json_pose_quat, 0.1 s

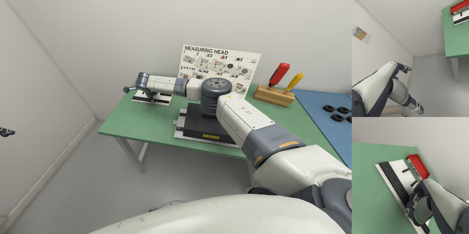R 722 -6 11, -1 -16 -99, 100 -6 0, 0, tips 17 36 106, 19 55 108, 6 43 73, -10 40 65, -21 39 59. L 395 455 188, 0 1 -100, -98 -20 0, 96, tips 15 12 123, 23 -106 124, 7 -106 126, -10 -41 66, -22 -39 59. Base. Head -13 49. Camera 126 -18 508, 64 -15 -76, -23 -97 0
{"right": {"position": [0.722, -0.006, 0.011], "rotation": [0.055, 0.725, 0.684, -0.058], "gripper": 0.000, "thumb": [0.017, 0.036, 0.106], "index": [0.019, 0.055, 0.108], "middle": [0.006, 0.043, 0.073], "ring": [-0.010, 0.040, 0.065], "little": [-0.021, 0.039, 0.059]}, "left": {"position": [0.395, 0.455, 0.188], "rotation": [0.003, -0.776, 0.631, 0.003], "gripper": 0.096, "thumb": [0.015, 0.012, 0.123], "index": [0.023, -0.106, 0.124], "middle": [0.007, -0.106, 0.126], "ring": [-0.010, -0.041, 0.066], "little": [-0.022, -0.039, 0.059]}, "base": [0.000, 0.000, 0.000], "head": [-0.228, 0.856]}

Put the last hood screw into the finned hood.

{"right": {"position": [0.723, -0.006, 0.014], "thumb": [0.017, 0.037, 0.106], "index": [0.019, 0.053, 0.107], "middle": [0.007, 0.043, 0.071], "ring": [-0.010, 0.040, 0.064], "little": [-0.021, 0.039, 0.057]}, "left": {"little": [-0.021, -0.039, 0.059]}}
